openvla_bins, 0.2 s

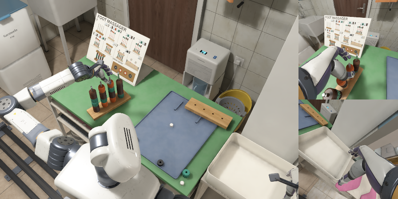R 482 311 938, 0 65 76, 48 -67 57, 96, tips 15 -12 123, 21 106 124, 4 106 125, -13 107 122, -28 104 102. L -206 -112 1382, 52 50 69, 8 78 -62, 47, tips 15 -16 124, 24 -77 125, 6 -78 125, -10 -41 59, -22 -41 53. Base. Camera 1186, 0 -65 -76

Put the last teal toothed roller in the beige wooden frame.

128 128 128 128 128 128 255 128 128 128 128 128 128 128 128 128 128 128 128 128 128 128 137 124 106 128 133 133 132 128 128 128 128 128 128 128 128 128 128 129 131 128 129 130 128 128 128
